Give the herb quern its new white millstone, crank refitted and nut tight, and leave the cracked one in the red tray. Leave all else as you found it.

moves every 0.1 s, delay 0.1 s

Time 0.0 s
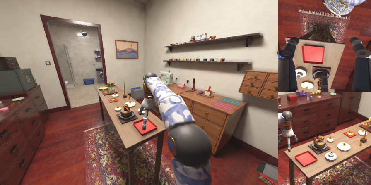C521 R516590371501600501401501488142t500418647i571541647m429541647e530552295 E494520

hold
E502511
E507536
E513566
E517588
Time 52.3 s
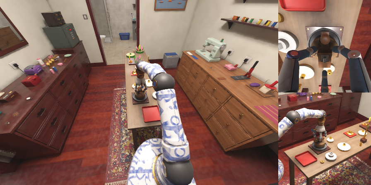C545 R504651406500600500407500537079t500468647i528516647m433539647e527573337 E499546

hold
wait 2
Rt500506500i495497500m505497500
Rt500512500i490494500m510495500
Rt500512500i489494500m510494500
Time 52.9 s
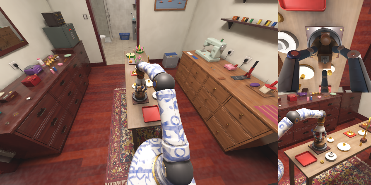C545 R504651406500600500407500537069t500473647i524514647m437536647e527572337 E499546

Rt500513500i489494500m510495500
Rt500499499i501501499m510494500
Rm510494500
Rm510494499
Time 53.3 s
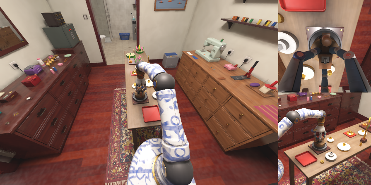C545 R504651406500600500407500537056t500476647i522511647m449529647e527572337 E499546

Rm510494500
Rt500505498i494498498m502499500
Rt500512496i485493494m509495500
Rt500517494i479489491m517491499
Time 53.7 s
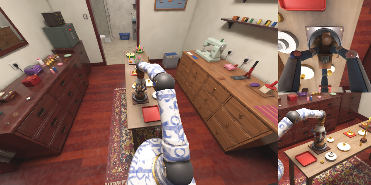C545 R504651406500600500407500537055t500475646i522512646m452528647e527572337 E499546

R498500504t500516494i481490491m521489498
R498496504
R499489505i483492492m521488498
R499482505m521487498
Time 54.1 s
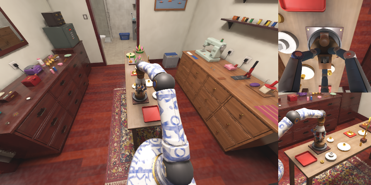C545 R504650406500600500407500537048t500479646i518506645m452529647e527572337 E499546

R499477506i485497493m522485497
R498476502500501500500m520485497
R497478494500503499500
R495484480499505499500i485498494m520486498
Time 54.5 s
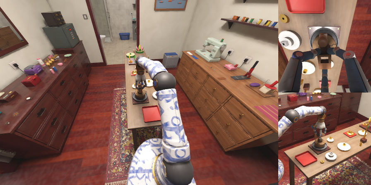C545 R504640405500600500408500538048t500480645i517507645m451529647e527570335 E499546

R492494465499508500500
R490505455499509500500
R489514450499510500500
R489522451499510500500
